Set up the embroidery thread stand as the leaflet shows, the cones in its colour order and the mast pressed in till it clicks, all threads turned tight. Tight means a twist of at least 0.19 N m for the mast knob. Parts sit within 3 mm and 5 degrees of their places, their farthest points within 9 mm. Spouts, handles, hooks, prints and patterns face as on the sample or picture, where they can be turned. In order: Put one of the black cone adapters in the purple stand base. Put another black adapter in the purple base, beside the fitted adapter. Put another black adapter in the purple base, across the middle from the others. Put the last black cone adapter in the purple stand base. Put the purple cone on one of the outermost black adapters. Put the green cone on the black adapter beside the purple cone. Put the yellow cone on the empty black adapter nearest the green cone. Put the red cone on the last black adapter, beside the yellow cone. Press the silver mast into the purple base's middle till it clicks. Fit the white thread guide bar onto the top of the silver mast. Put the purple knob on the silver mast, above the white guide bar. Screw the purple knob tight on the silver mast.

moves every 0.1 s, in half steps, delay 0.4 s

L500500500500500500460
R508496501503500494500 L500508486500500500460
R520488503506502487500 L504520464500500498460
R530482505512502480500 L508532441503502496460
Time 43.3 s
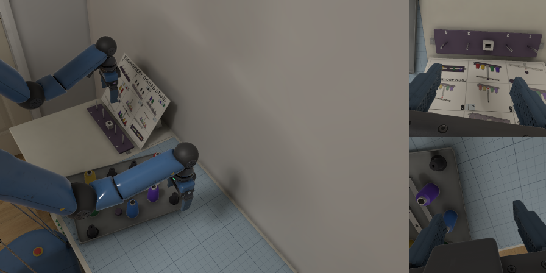C547 R514747405500600500550500414094e445703368 L434741520500600500450500586094e378707468

R537474506515504472500 L511542423503502494469
R542468505516504468500 L511548413503502494500
R542462505516504468500 L511548411503504494500
R540456505516504468500 L511548413503504492500
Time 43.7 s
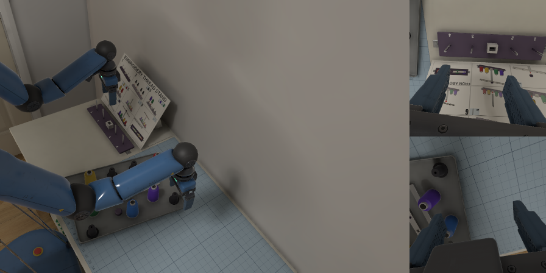C547 R518745406509599505550500413094e443704367 L435745513501600501450500587058e376710463

R538452504516504466500 L511550415501504492500
R534448502516504466500 L513550415501504492500
R531444499516502468500 L513550413503502492500
R529438497516502468500 L511550413503502492500
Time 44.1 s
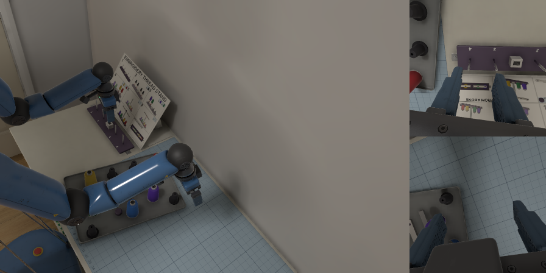C547 R526738407529595514547499412094e441706365 L438754496505600503452500588042e370714454

R527436496516504466500 L513550413503504492500
R523432496516504466500 L512550417503504494500
R517428493516504468500 L512554419501502494500
R514424490516504468500 L511550437501502496500
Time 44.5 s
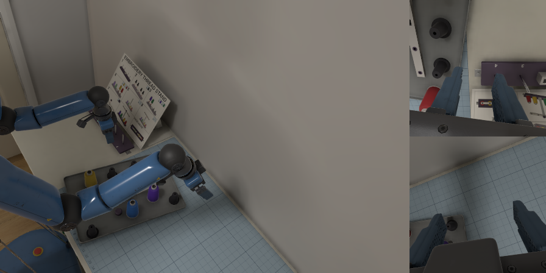C547 R534726407552582524544498410094e437709362 L441766477510599506454500589042e362717445

R510422490516502466500 L509542461
R506418487514502466500 L507528481500500498500
R501416484514504468500
R495414483514504468500
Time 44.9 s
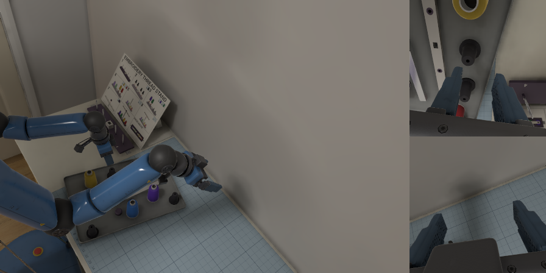C547 R539708405573561532541499409094e432712359 L443778457515599508456500590042e356718440

R491412482514504466500
R485410479516502466500
R480410476516502466500
R476410476514504466500
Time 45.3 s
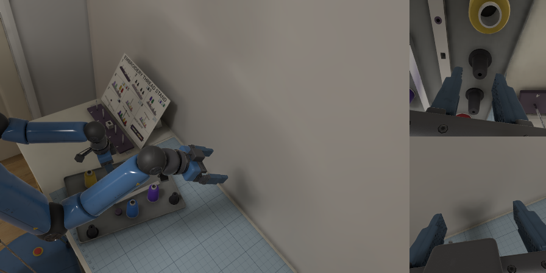C547 R539690402586537535538499408094e428714356 L445782455515598508456500590042e356718439

R472410475514504468500
R470422477511502471500
R473438481508502477500
R484462487506502487500
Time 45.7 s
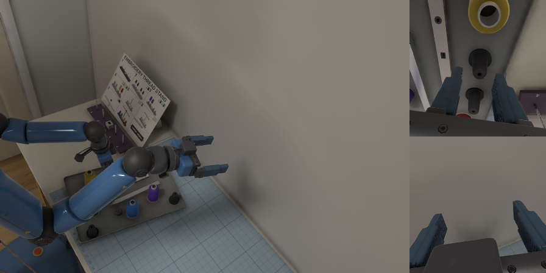C547 R535670397593510536536500407094e423715354 L444782455515598508456500590042e356718439

R495484495503500494500
L500500500
hold
hold
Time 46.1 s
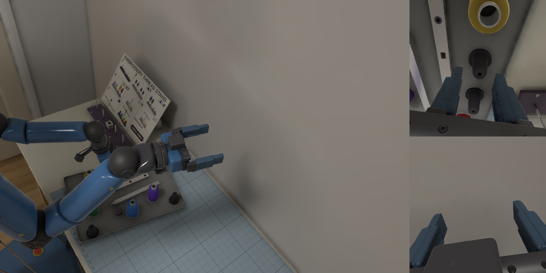C547 R529657393594492534535500406094e420716352 L444782455515598508456500590042e356718439

R498500500 L502510502
L505526509
L506538511
L507542509
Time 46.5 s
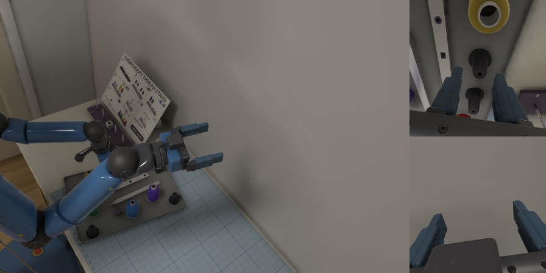C547 R529656393593491535535500406094e420716352 L444782455515598508456500590042e356718439

L507538505
L506532503
L502520500
hold
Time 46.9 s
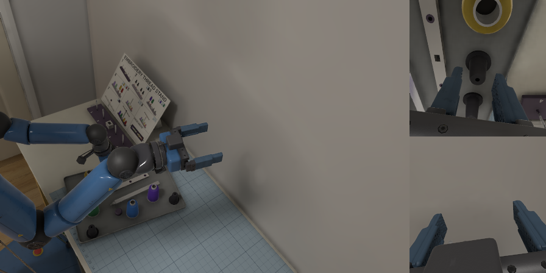C547 R529656393593491535535500406094e420716352 L446790457515599508456500590042e359718440

hold
L500500500500500500480
L500500500
hold
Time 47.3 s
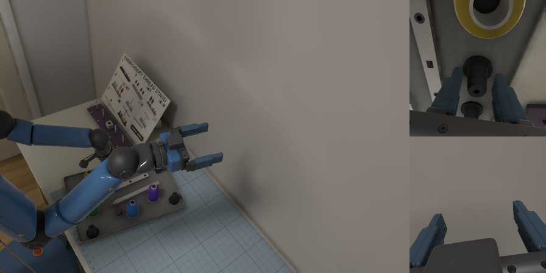C547 R529656393593492535535500406094e420716352 L447794457515599508456500590042e361718440

hold
hold
hold
hold
L498486502500500500495
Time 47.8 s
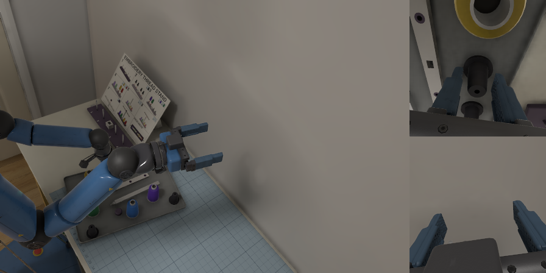C547 R529656393593491535535500406094e420716352 L447794457515599508456500590027e361718440

L497466506
L489456529
L478454559
L470458580500502500500
L469462588
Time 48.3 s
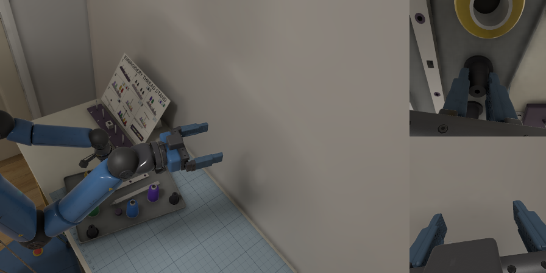C547 R529656393593491535535500406094e420716352 L446793457515598508456500590025e360718440

L466466590
L466470592
L466474592
L466474592
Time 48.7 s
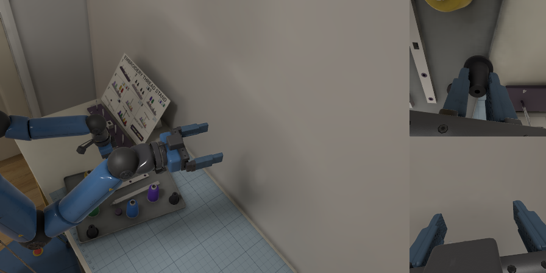C547 R529656393593491535535500406094e420716352 L442784468516598507457500590025e357718441

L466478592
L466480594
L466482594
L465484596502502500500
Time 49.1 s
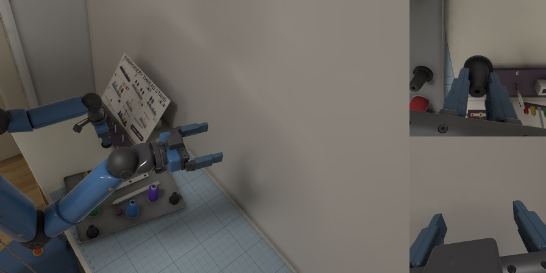C547 R529656393593491535535500406094e420716352 L435777488516598507457501590025e356718444

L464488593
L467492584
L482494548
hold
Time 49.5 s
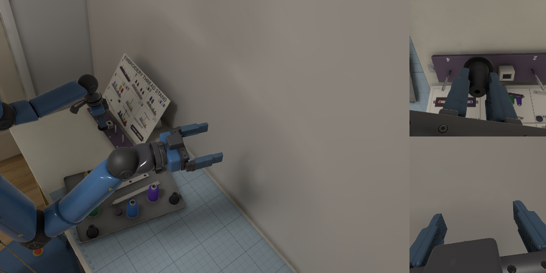C547 R529656393593491535535500406094e420716352 L426772511516598507457500590020e360717453

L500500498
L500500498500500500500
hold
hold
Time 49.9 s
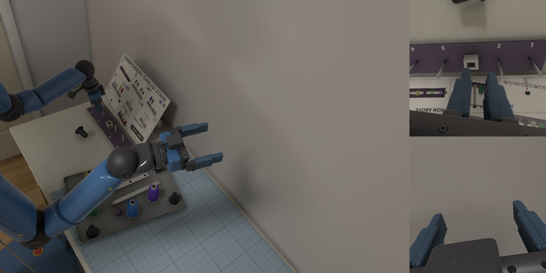C547 R529656393593492535535500406094e420716352 L421771526516598507458500591020e361715459

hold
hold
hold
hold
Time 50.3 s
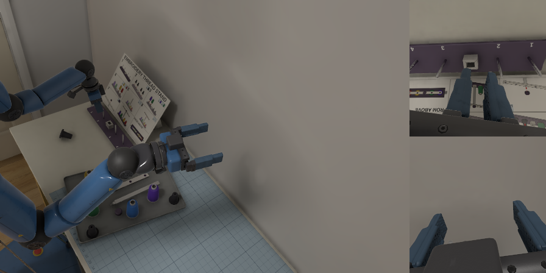C547 R529656393593491535535500406094e420716352 L421771525516598507458500591020e362715459

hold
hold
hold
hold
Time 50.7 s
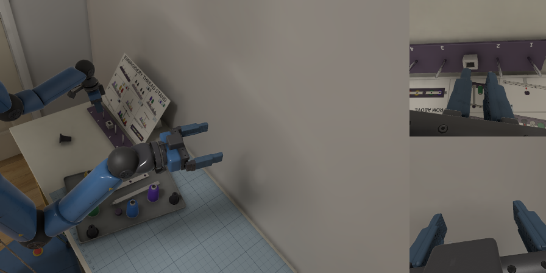C547 R529656393593491535535500406094e420716352 L421771526516598507458500591020e362715459

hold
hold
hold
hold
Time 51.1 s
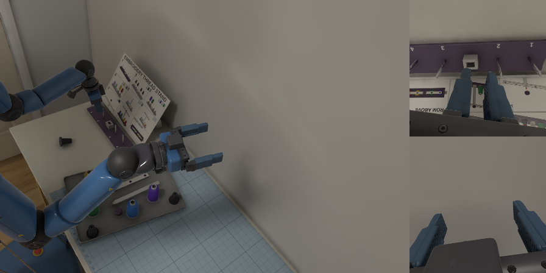C547 R529656393593491535535500406094e420716352 L421771525516598507458500591020e361715459

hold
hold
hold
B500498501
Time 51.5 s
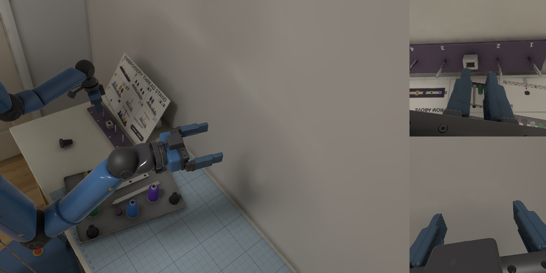C547 R529656393593491535535500406094e420716352 L421771525516598507458500591020e361715459

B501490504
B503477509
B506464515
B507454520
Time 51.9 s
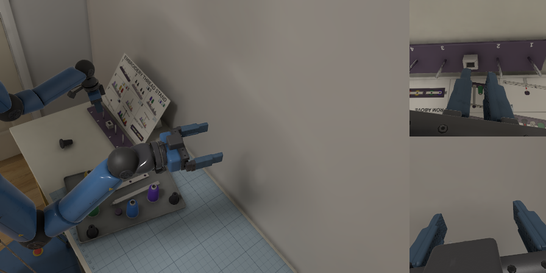C547 R529656393593491535535500406094e420716352 L421771525516598507458500591020e361715459

B508447522
B508444523
B509445523
B508449522
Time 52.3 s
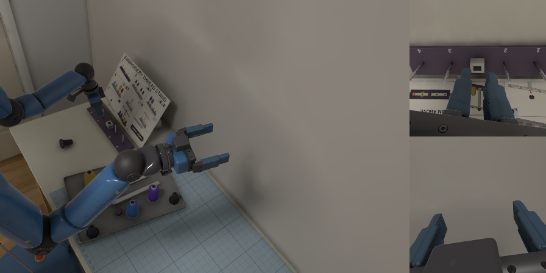C547 R536656390592491539539500408094e430716344 L423771518516598508454501589020e367715448

B507456520
B505465516
B504477510
B502490504
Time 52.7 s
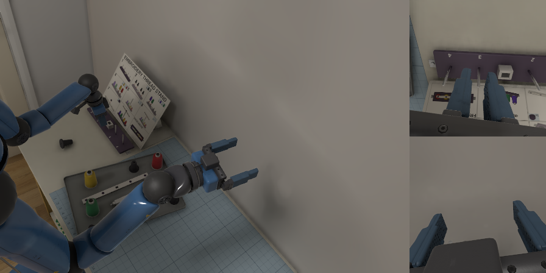C547 R553657382589492545545501411094e448716330 L430770502515598509448500585020e378715429

hold
hold
hold
hold
